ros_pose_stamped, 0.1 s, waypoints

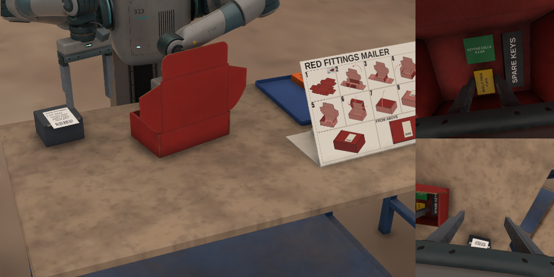R 705 -365 227, 0 0 -100, 24 -97 0, 100. L 562 -87 19, 0 0 -100, 24 -97 0, 49. Base. Camera 2156 -630 917, -81 33 -49, 38 93 1
right_pose: {position: {x: 0.7051, y: -0.3646, z: 0.2271}, orientation: {x: -0.993, y: -0.120, z: 0.001, w: 0.002}}
right_gripper: {position: 0.0997}
left_pose: {position: {x: 0.5616, y: -0.0869, z: 0.0191}, orientation: {x: 0.993, y: 0.118, z: 0.001, w: 0.000}}
left_gripper: {position: 0.0490}
base: {forward: 0.0000, left: 0.0000, turn_left: 0.000}

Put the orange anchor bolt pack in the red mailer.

right_pose: {position: {x: 0.7051, y: -0.3643, z: 0.2271}, orientation: {x: -0.993, y: -0.118, z: -0.004, w: 0.004}}
left_pose: {position: {x: 0.5538, y: -0.0847, z: 0.0872}, orientation: {x: 0.993, y: 0.119, z: 0.001, w: -0.001}}
base: {forward: 0.0001, left: 0.0004, turn_left: 0.000}
